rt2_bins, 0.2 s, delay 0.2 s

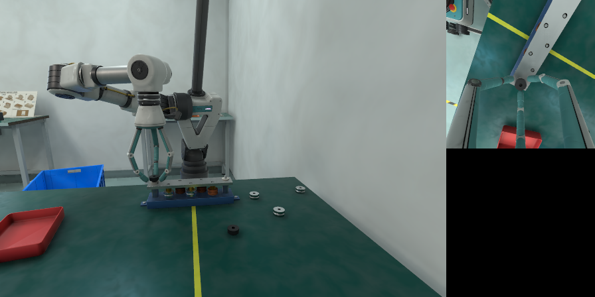R 610 -284 87, 0 0 -100, 96 -28 0, 35, tips 0 -24 199, 21 12 200, -21 12 200. Base. Camera 1295 -349 329, -90 37 -24, 38 93 0

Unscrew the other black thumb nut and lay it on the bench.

0 128 128 128 128 129 37 207 128 130 128 126 127 128 129 127 128 128 128 128
